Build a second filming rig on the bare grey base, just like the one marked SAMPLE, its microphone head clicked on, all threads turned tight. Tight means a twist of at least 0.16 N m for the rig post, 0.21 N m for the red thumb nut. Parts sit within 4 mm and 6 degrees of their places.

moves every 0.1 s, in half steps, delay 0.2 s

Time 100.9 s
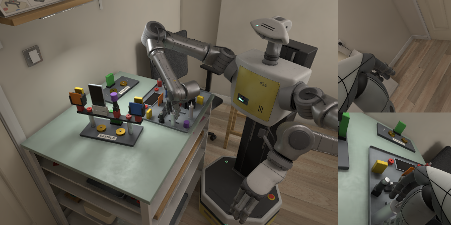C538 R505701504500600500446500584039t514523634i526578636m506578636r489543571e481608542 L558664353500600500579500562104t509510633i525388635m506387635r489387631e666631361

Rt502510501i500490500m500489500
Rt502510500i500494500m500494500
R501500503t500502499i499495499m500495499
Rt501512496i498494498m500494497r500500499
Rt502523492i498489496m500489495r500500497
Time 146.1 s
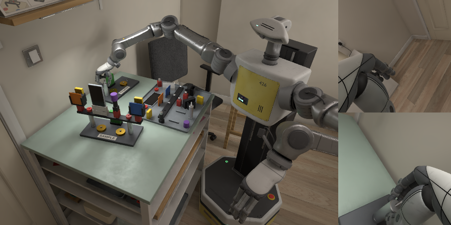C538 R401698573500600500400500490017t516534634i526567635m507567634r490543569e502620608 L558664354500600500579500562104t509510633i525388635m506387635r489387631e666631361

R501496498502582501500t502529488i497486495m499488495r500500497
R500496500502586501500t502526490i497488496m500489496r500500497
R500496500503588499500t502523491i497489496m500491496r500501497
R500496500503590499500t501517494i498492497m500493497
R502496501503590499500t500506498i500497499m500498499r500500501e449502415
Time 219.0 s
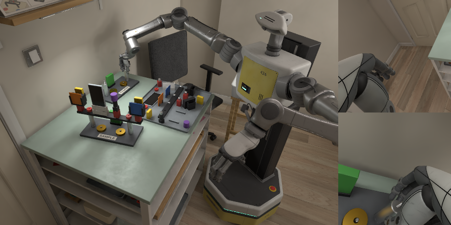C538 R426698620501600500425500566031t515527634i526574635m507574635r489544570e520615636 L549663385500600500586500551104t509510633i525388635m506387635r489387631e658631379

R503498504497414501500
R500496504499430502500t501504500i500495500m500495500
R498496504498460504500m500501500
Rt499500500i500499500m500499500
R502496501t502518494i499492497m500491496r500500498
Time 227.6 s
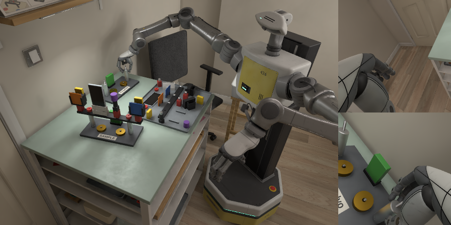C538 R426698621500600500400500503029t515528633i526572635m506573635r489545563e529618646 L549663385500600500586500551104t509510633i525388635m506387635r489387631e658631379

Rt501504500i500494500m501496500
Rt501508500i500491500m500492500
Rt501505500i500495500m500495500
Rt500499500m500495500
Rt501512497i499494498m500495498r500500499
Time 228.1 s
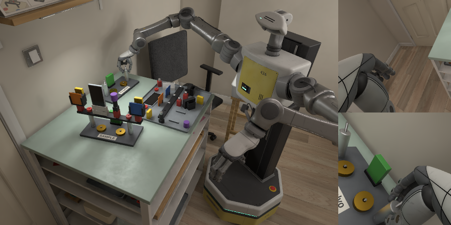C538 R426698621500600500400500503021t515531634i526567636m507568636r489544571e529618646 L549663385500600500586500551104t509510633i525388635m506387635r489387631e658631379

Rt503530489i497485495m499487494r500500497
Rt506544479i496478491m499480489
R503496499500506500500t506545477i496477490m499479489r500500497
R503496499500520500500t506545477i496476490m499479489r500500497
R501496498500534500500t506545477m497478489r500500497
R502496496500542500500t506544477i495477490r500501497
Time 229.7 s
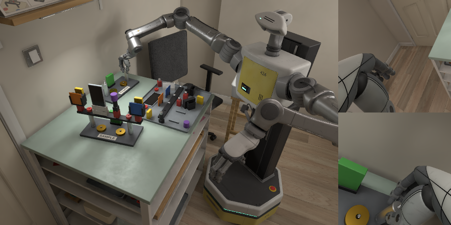C538 R425698620500600500429500571015t516534634i526561635m507568636r489546560e519615635 L549664385500600500586500551104t509510633i525388635m506387635r489387631e658631379

Rt505537483
R506496506t503525491i497491497m502485494
Rt501506498i499498499m504498499
R504496505500504500500t500499500i499500500m502502501
R504496505500502500500t500499500i499500499m501502500
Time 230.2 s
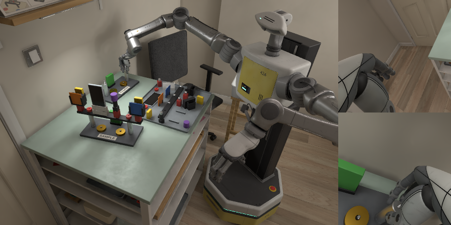C538 R425698620500600500431500572015t516534634i526562635m503567635r489546560e519615635 L549664385500600500586500551104t509510633i525388635m506387635r489387631e658631379

R504498505500486500500i499500499m501501500
R505498503501448498500t500500499i499499499m501502500
R505498503501416498500t500498499i500502499m501504500
R505498503498408499500t499495500i500508500m501506500r500499504
R504498500497414501500i499509500m501503500r500497507
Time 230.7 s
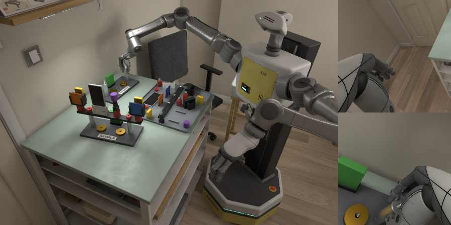C538 R426698621501600500416500554022t515530634i526566635m505571636r489546560e524616641 L549664385500600500586500551104t509510633i525388635m506387635r489387631e658631379

R500496500498436504500t500498501i499508501r501497507
R499494502498470504500i499502500r500499506
Ri500499500r500500504
R503496499499498502500t500501500
Rt501504500i500498500m500496499
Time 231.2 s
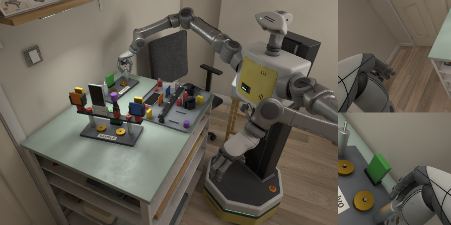C538 R426698621501600500400501503032t515527634i525575635m507574636r489543569e529619646 L549663385500600500586500551104t509510633i525388635m506387635r489387631e658631379

Rt501507500i500495500m500492499r500500501
Rt502510500i500492500m500490500
Rt500499500i500490500m500496500
Ri500496500m500501500
Rt501511497i499498499m500495498
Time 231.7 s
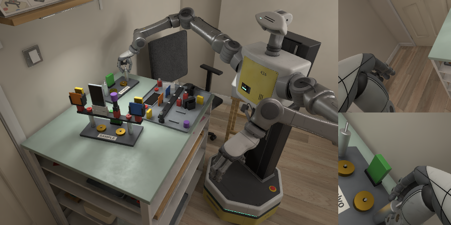C538 R426698621500600500400500502021t515531635i526567636m507567636r489543571e529619646 L549663385500600500586500551104t509510633i525388635m506387635r489387631e658631379

Rt503530491i498492497m500487495r500500497
Rt505538485i498486494m499483492
R503496499500510500500t505538484i498485494m499482492r500500497
R502496501500526500500t505540481i497482493m499480490r500500497
R500496500500538500500t506544478i496481492m499478488r500500497
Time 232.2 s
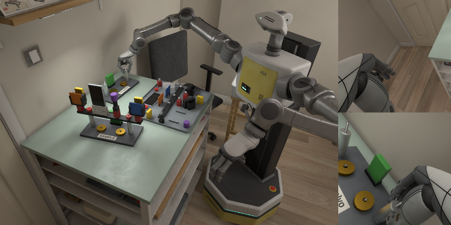C538 R426698621500600500400500505017t516533634i526566635m507567635r489543569e529619646 L549663385500600500586500551104t509510633i525388635m506387635r489387631e658631379

R501496498500544500500t506545476i496480491m497476487r500500497e480486478
R501496498500544500500t506545476r500501497
R501496498502544501500t506544478i496482493m493476488r500501497
R501496498502546501500t506543479i496483493m494477488r500501497
R501496498500546500500t506541480i496485494r500501497
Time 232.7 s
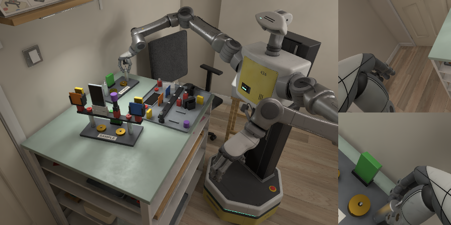C538 R426698621500600500407500536017t516533634i527565634m512568635r489544564e525616642 L549663386500600500586500551104t509510633i525388635m506387635r489387631e657631379

R502496501500546500500t506539482i497488495m494477489
R502496501500546500500t506537484i497489496m498479490r500501499
R504496502502536501500t505536484i497490496r500502499
R504496502t505535484m495477489
Rt505534485i497492497m497477489
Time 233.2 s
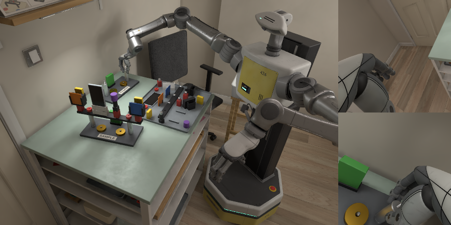C538 R425698620499600500429500571015t516534634i527562634m509569636r489546560e519615636 L549664385500600500586500551104t509510633i525388635m506387635r489387631e658631379

Rt506535485
Rt506535484i497491496m495476488
Rt503519494i498495498m496487495
R504496505500504500500t500501500i500499500m499500500
Rt500500499i500499500
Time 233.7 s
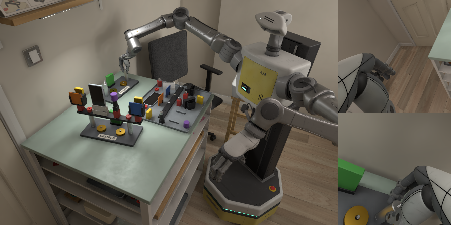C538 R425698620499600500431499572016t516534634i526563634m513569636r489547560e519615635 L549664385500600500586500551104t509510633i525388635m506387635r489387631e658631379

R505496503501500498500t500500499i500500499m500501500
R505498503501474498500i500500499
R504498502498432499500t500501500i499500500m500501500
R504498500498410499500t499497500i500504500m500505500r500500501
R506498501499410502500t499495500i499508500m498505499r500498505
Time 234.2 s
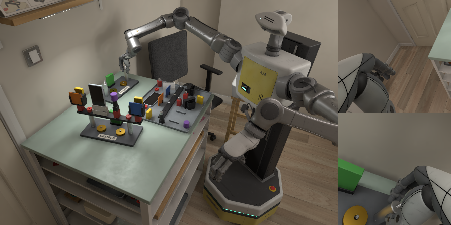C538 R426698621501600500418500557022t515530634i527566634m511571636r489547560e522616639 L549664385500600500586500551104t509510633i525388635m506387635r489387631e658631379

R504498500499418502500i499509500m497503499r500497507
R500494500498444504500t500499500m497500500r500497507
R499494502498476504500i500501501m498499500r500499505
R502496501r500500504
Rt500501500i500501500m499498499r500500503
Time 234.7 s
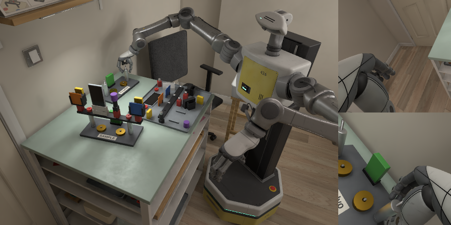C538 R426698621500600500400500503033t515526634i526576635m508575636r489544568e529619646 L549663386500600500586500551104t509510633i525388635m506387635r489387631e658631379

Rt501504500i500498500m499495500
Rt501508500i500494500m500492500
Rt502510500i500491500m500490500
Rt500499500i500492500m500495500
Ri500495500m500500499
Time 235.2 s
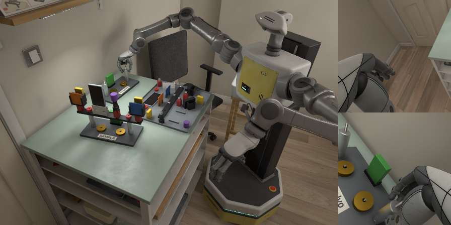C538 R426698621500600500400500502023t515531634i526571635m507568635r489544571e529619646 L549663385500600500586500551104t509510633i525388635m506387635r489387631e658631379

Rt501508498i499498499m500496498
Rt503528491i498491496m499488494r500500498
Rt505538485i497486494m499483492r500500497
Rt504536486r500500497
R501496498500502500500t504536485i497484494m499482492r500500497
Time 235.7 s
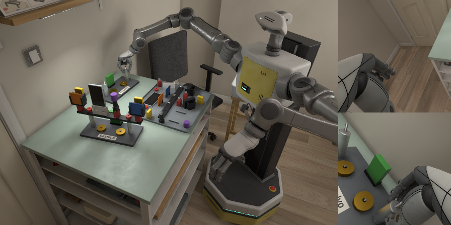C538 R426698621500600500400500502018t516532634i526566635m506566635r489544570e529619646 L549663385500600500586500551104t509510633i525388635m506387635r489387631e658631379

R501496498500514500500t505540481i497482493m499480490r500500497
R501498498500530500500t506544478i497480492m499478489r500500497
R501498498500540500500t506546476i496479491m499477488r500501497
R501496498500544500500t506545476r500501497e480486478
R501496498500546500500t506544478i496480492m498478489r500501497
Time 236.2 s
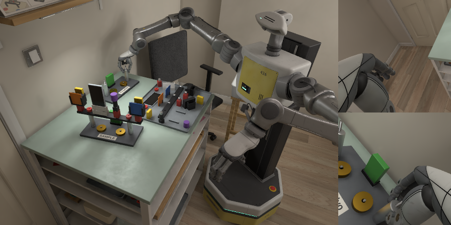C538 R426698621500600500402500520016t516533634i526565635m507566635r489544565e528618645 L549663386500600500586500551104t509510633i525388635m506387635r489387631e657631379

R499496497502546501500t505543479i497480492m499480490r500501497
R501496498502546501500t505541480i496482493m499480490
R501496498500546500500t504539482i495485494m499481491r500501498
R500496500500546500500t504536484i496486494m500482491r500501499
R500496500500546500500t504535485i496487495m499482491
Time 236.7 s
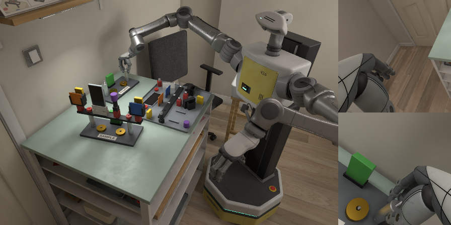C538 R426698621500600500414500552016t516533634i527564635m506566635r489546561e523616640 L549664385500600500586500551104t509510633i525388635m506387635r489387631e657631379

R503496499500534500500t503534486m500483492
R502498501t503533486i497488495
Rt503534485i497487495m500481491
Rt503536485
Rt503531487i497489495m500483492
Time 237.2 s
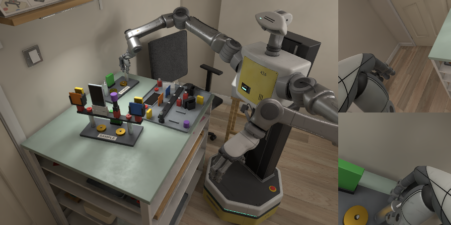C538 R426698621500600499431500572016t516533634i526564635m506567636r489546560e519615636 L549664385500600500586500551104t509510633i525388635m506387635r489387631e658631379

Rt501514496i499495498m501493497
R504498502500504500500t500499500i501500500m501500500
Ri500501500m500501500
R502498501500498500500
R503498499500464500500t500500499i499501500m500501500
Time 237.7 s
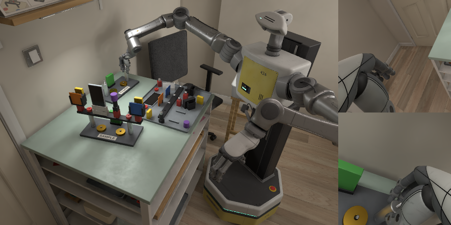C538 R426698621500600500431500573020t515531634i527565635m506568636r489546560e519615635 L549663385500600500586500551104t509510633i525388635m506387635r489387631e658631379

R503498499500422500500t500499500i500502500m500502500
R504498502500408500500t499495499i500507500m500506499r500499502
R504496502499414502500t499495500i499509500m501506499r500499506
R503496499499426502500t500497500i499506501m501504500r500499506
R502494501498456504500t500500501i499501500m501501500r500499506
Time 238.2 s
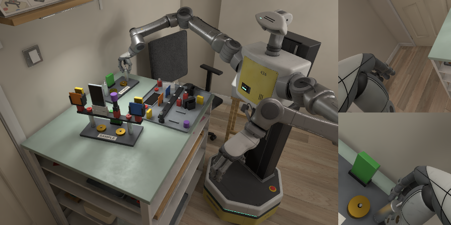C538 R426698621501600501401501515032t515526634i526574635m507574635r489545564e527617644 L549663386500600500586500551104t509510633i525388635m506387635r489387631e658631379

R501496503498484504500t500501500i500499500m500499500r500499505
Ri500499500r500499504
Rt501503500m500498500r500499503
Rt501506500i500496500m500495500
Rt501509500i500493500m500492500
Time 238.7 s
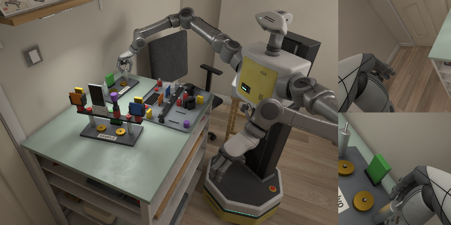C538 R426698621500600500400500502030t515527634i526574635m507574635r489544571e529619646 L549663385500600500586500551104t509510633i525388635m506387635r489387631e658631379

Rt501504500i500490500m500495500
Rt500499500i500496500m500495500
Rt500503499i500500499m500499499
Rt502523493i498493497m499491496r500500498
Rt505539484i497484494m499484492r500500497
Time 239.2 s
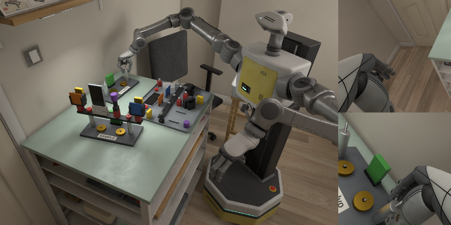C538 R426698621500600500400500502021t515530635i526567635m507567636r489543571e529619646 L549663385500600500586500551104t509510633i525388635m506387635r489387631e658631379

R503496499500504500500t505538484r500500497
R501496498500520500500t504537483i498483494m499483492r500500497
R501496498500534500500t505541480i497481492m499481490r500500497
R501496498500542500500t506544477i496479491m499479489r500500497
R499496497500544500500t506544477r500501497e477488476
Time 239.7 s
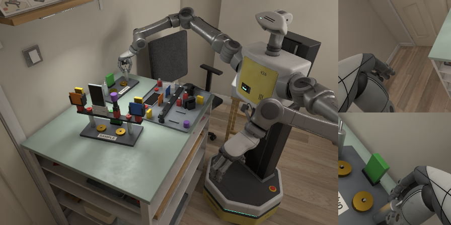C538 R426698621500600500401500515016t516534634i527566635m506566635r489543567e528618645 L549663386500600500586500551104t509510633i525388635m506387635r489387631e657631379

R499496497500544500500t506544477r500501497
R499496497500544500500t506544477r500501497
R499496497500546500500t506544477m499481490r500501497
R497496494502546501500t505543478m500484492
R497496494502546501500t505542478m501487493r500501499
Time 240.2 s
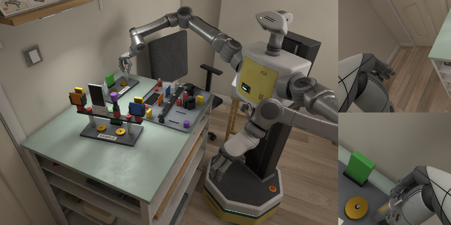C538 R426698622500600499414500551015t516534634i526567635m505562633r489545562e524616641 L549663386500600500586500551104t509510633i525388635m506387635r489387631e657631379

R496496491500542500500t505542479m501491495r500502499
R494496490500526500500t505541480i497480492m499488493
R494496490499512502500t505540481i497481493
Rt505539481m499490494
Rt505538482i496482493m499491495
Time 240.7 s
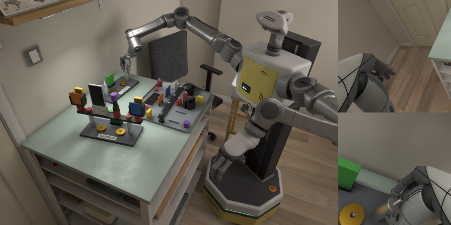C538 R427698622500600500430500572013t516534634i527567635m507559632r489547560e519616636 L549663386500600500586500551104t509510633i525388635m506387635r489387631e657631379

Rt503527490i497487496m500494497
R491496491500502500500t501508498i499496499m501500500
Rt500499500i499500500m501502501
R492496489i500501500m500503501
R493496487499490502500t500500499
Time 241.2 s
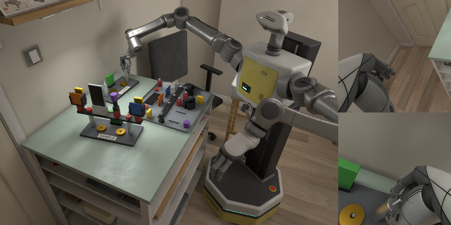C538 R427698622501600501431500573015t515532634i527568635m506557631r489547560e519616636 L550663386500600500586500551104t509510633i525388635m506387635r489387631e657631378

R495496488499450502500i500501499m501504501
R495496488497416501500t500498500i500503500m501507502
R495494488497408501500t499494500i499508500m502516504r500498504
R496494486496414503500t499495500i499508500m502521505r500499505
R495492488498432504500t501504500i498501500m501507506r500497510
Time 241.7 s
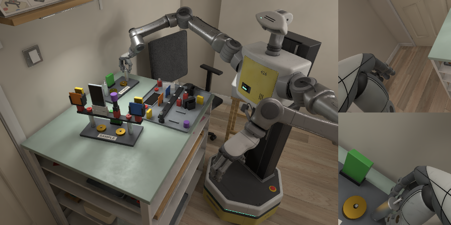C538 R427699622502600501406501533021t515529634i527573635m506558630r489547561e526617643 L550663386500600500586500551104t509510633i525388635m506387635r489387631e657631379

R499494497501464503500t501509500i499501500m500503501r500498508
Rm499500500
Rt501510497i500496499m499498498r500500501
Rt502525491i499488497m499489495r500500497
Rt505538482i498480494m499482492
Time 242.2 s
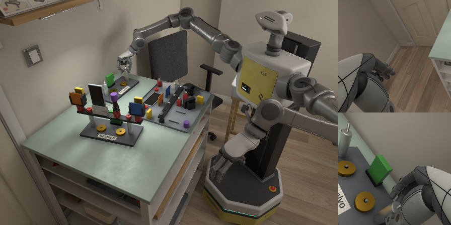C538 R426698620500600501400500502026t515532634i525576635m507572635r489544571e529619646 L550663385500600500586500551104t509510633i525388635m506387635r489387631e658631378

R499496502t505541479i498482494m499482491r500500497
Rt505541479m499480491r500500497
R499496502499508502500t505541479r500500497
R499496502499526502500t505541479r500500497
R498496504500538500500t505541478r500501497e483488481
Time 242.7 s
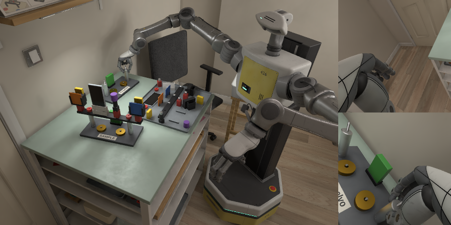C538 R426698620500600500400500504016t516535633i525567633m505568634r489544566e529618646 L549663385500600500586500551104t509510633i525388635m506387635r489387631e658631379

R496496503500544500500t505541478r500501497
R497496501500544500500t505541478r500501497
R497496501500546500500t505541478m501482492r500501498
R497496501502546501500t505541478
R497496501502546501500t505541478r500502499
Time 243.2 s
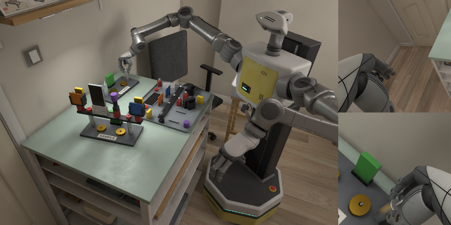C538 R426698621500600499408501539016t516535633i526567633m505567634r489545561e525616642 L549663385500600500586500551104t509510633i525388635m506387635r489387631e657631379

R497496501500546500500t505541478m499481491
R499498502500546500500t505541478
R500498500500538500500t505542478
R498496499502522501500t505542478
R499498502502510501500t505541478i496486495
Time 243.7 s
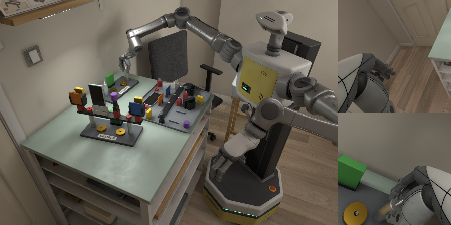C538 R426698621500600500428500569016t516535633i527567633m507568634r489547560e520615636 L549663385500600500586500551104t509510633i525388635m506387635r489387631e657631379

Rt505541478m499480490
Rt505541478
Rt502524491i498492498m500489495
R499498502500504500500t500502500i500499500m500499500
Rt500499500i500501500m500501500
hold
